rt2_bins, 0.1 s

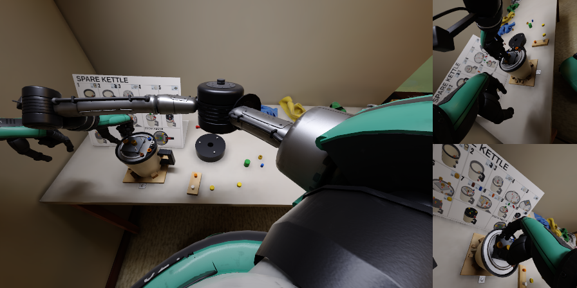R 529 36 188, 0 0 -100, 66 -76 0, 25, tips 15 29 124, 24 66 126, 7 71 126, -10 40 62, -21 40 55. L 546 202 198, 1 0 -100, -16 99 0, 22, tips 15 -21 124, 15 -73 125, 6 -43 74, -10 -40 66, -21 -39 60. Base. Head -32 48. Camera 91 -42 567, 52 -35 -77, -53 -85 3

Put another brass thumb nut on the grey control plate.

0 128 128 128 128 128 128 195 128 128 128 128 128 128 128 128 128 128 128 128 128 129 128 128 128 128 128 128 128 196 128 128 128 128 128 128 128 128 128 128 128 128 128 128 128 128 128 128 128 128
